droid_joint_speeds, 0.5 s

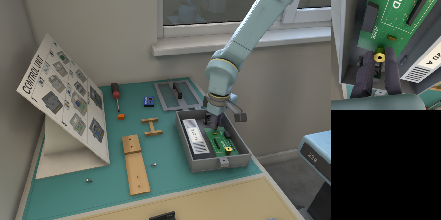R joints 23 35 -7 121 3 29 16, 439 -207 47, 0 0 -100, 88 48 0, 16. Torso joints 515. Base. Camera 739 308 495, -21 -80 -57, -97 25 1

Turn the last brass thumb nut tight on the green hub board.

[-0.44, 0.10, -0.61, -0.02, 0.71, 0.16, 1.45, 1.00, 0.000, 0.000, 0.000, 0.000]
